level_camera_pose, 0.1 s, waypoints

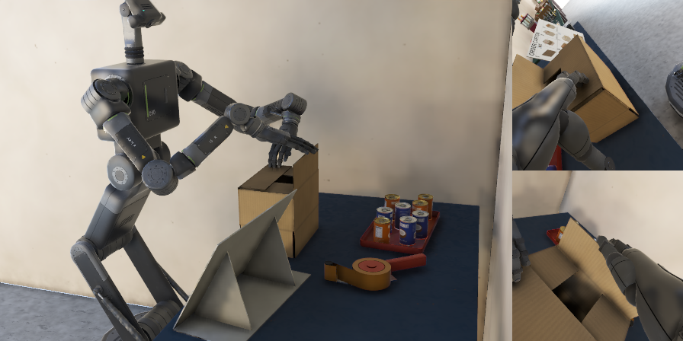R 70 549 1842, 20 97 12, 98 -20 -1, 29, tips 56 104 75, 27 143 97, 5 153 102, -18 145 98, -39 123 85. L 67 620 2052, 0 100 -2, 40 2 92, 96, tips 16 36 106, 21 -130 107, 5 -133 106, -13 -131 104, -31 -125 84. Base. Camera 1592, -1 30 95, 100 4 0
R518637710520597512598480499029t500500500i500500500m500500500r500500500l500500500 L517655763500600498540502592096t500500500i500500500m500500500r500500500l500500500 B500500500

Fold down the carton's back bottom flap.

R518637710520597513598480499029t501500500m500500501 L517656763501600500540500592096t500501500i500501501m500506504 B499500500
